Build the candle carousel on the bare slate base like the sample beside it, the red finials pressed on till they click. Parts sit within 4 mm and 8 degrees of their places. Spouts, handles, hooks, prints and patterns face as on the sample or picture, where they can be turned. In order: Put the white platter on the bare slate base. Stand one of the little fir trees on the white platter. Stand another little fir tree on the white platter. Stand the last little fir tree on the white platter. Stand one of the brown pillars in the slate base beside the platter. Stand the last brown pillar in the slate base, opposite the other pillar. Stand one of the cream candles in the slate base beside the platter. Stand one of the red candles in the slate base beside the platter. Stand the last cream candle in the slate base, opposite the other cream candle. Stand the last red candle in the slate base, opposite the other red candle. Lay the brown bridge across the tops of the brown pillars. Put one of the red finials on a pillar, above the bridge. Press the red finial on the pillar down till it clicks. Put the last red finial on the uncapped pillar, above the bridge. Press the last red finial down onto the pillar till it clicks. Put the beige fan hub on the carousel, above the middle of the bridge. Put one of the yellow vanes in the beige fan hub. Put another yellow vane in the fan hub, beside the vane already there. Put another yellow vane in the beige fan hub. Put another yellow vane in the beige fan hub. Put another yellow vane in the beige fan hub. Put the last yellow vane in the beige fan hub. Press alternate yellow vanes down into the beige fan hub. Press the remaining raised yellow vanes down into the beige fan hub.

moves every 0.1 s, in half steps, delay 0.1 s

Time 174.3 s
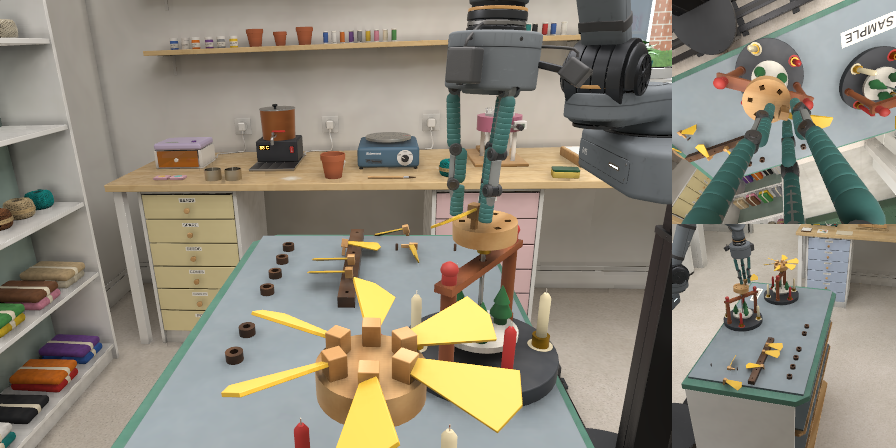C519 R538548395494600495529497404029e580449435

R500482500
R501468502
R500466507500502500500
R496472514500504500500
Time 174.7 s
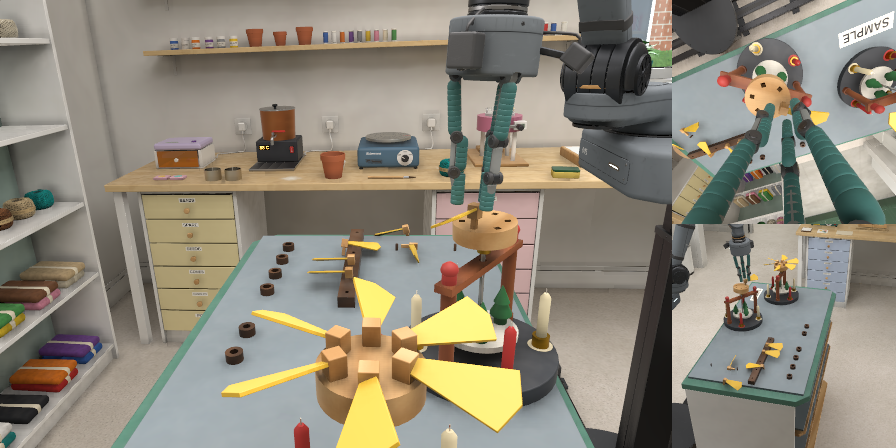C519 R538543395494600495529497404029e582448437

R486482527500510500500
R477492539500514500500
R469508553500518500500
R463524564500524500500
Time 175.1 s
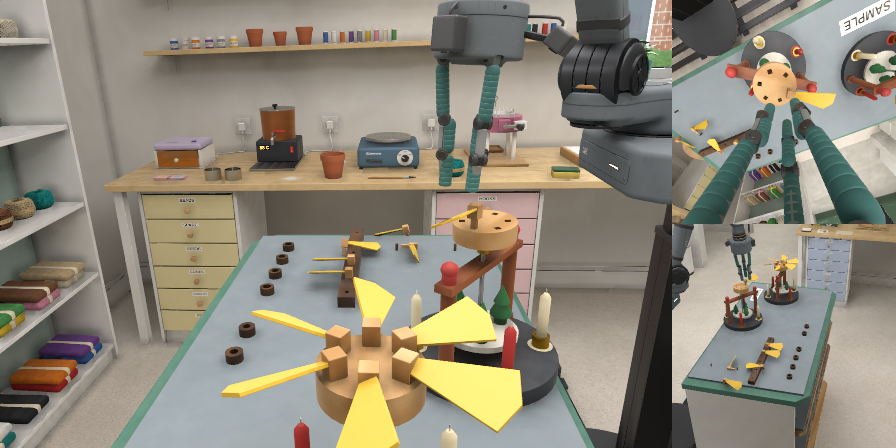C519 R534541403493600496519497402029e581447442

R460540570500528500500
R458552574500530500500
R456558575500530500500
R456560575501530502500
